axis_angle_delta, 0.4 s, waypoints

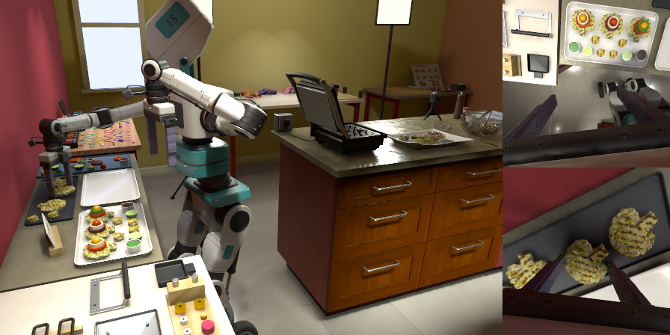R 553 -209 29, 0 0 -100, -73 -68 1, 91. L 330 339 277, 0 0 -100, 0 -100 0, 128. Base. Camera 749 1414 648, -54 -77 -34, -82 57 0

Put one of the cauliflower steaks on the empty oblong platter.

right position: -2.6 0.5 3.0; rotation: 0.00 -0.01 -1.00 13.6; gripper: 9.0
left position: 0.0 0.0 0.0
base: -0.1 0.0 0.0
